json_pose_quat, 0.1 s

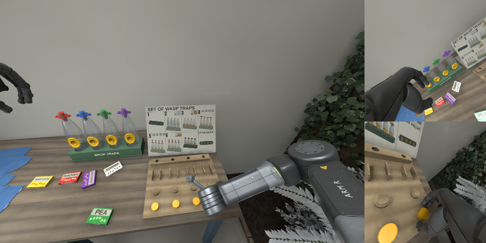R 342 -148 26, 0 0 -100, 73 -68 0, 46, tips 15 17 124, 24 77 125, 7 77 125, -10 40 66, -21 39 59. L 380 440 483, 0 0 -100, -100 -9 0, 32, tips 15 -23 124, 24 -70 125, 6 -71 125, -10 -40 66, -22 -39 60. Base. Head 0 36. Camera 82 2 644, 81 0 -59, 0 -100 0
{"right": {"position": [0.342, -0.148, 0.026], "rotation": [0.001, 0.917, 0.400, -0.001], "gripper": 0.046, "thumb": [0.015, 0.017, 0.124], "index": [0.024, 0.077, 0.125], "middle": [0.007, 0.077, 0.125], "ring": [-0.010, 0.040, 0.066], "little": [-0.021, 0.039, 0.059]}, "left": {"position": [0.380, 0.440, 0.483], "rotation": [0.002, 0.739, -0.674, 0.000], "gripper": 0.032, "thumb": [0.015, -0.023, 0.124], "index": [0.024, -0.070, 0.125], "middle": [0.006, -0.071, 0.125], "ring": [-0.010, -0.040, 0.066], "little": [-0.022, -0.039, 0.060]}, "base": [0.000, 0.000, 0.000], "head": [0.002, 0.627]}

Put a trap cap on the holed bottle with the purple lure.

{"right": {"gripper": 0.042, "thumb": [0.015, 0.020, 0.124], "index": [0.024, 0.074, 0.125], "middle": [0.007, 0.074, 0.125], "little": [-0.021, 0.039, 0.060]}, "left": {"gripper": 0.033, "thumb": [0.015, -0.024, 0.124], "middle": [0.006, -0.072, 0.126], "ring": [-0.010, -0.040, 0.065], "little": [-0.021, -0.039, 0.060]}, "head": [0.004, 0.629]}
